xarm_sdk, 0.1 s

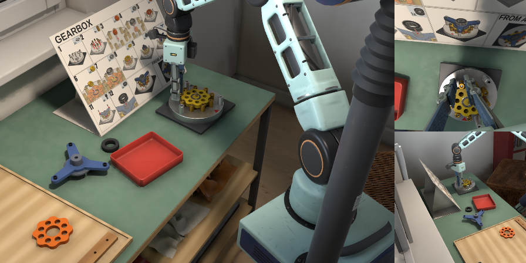R 622 -71 63, 0 0 -100, 61 -79 0, 21. Base. Camera -346 660 903, 59 -50 -63, -62 -78 4
arm.set_servo_cartesian([621.6, -71.1, 62.5, -179.9, -0.1, 37.8])
arm.set_gripper_position(129)
base.move(0.0, 0.0, 0.0)

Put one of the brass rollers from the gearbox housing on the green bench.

arm.set_servo_cartesian([621.6, -71.1, 62.3, -179.9, -0.1, 37.9])
arm.set_gripper_position(0)
base.move(-0.1, 0.1, 0.0)
